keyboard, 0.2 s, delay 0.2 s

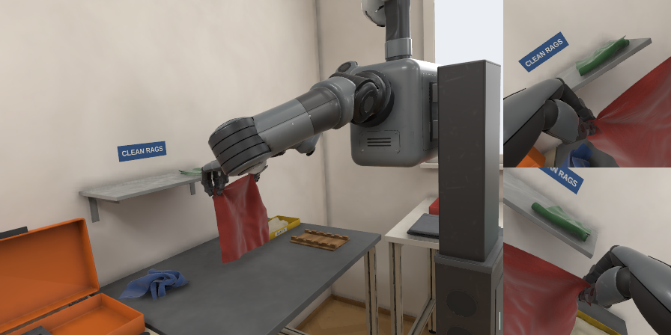R -9 206 1272, -30 95 10, -74 -30 61, 0, tips 16 41 124, 24 51 125, 6 53 127, -13 48 121. L -131 212 1108, -15 95 28, 74 29 -60, 0, tips 16 -40 124, 24 -51 125, 6 -48 125, -13 -48 121. Base. Camera 502, -1 13 99, 100 8 0

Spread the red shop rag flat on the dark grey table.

R> d6 f12 s6 L> d8 f11 s6
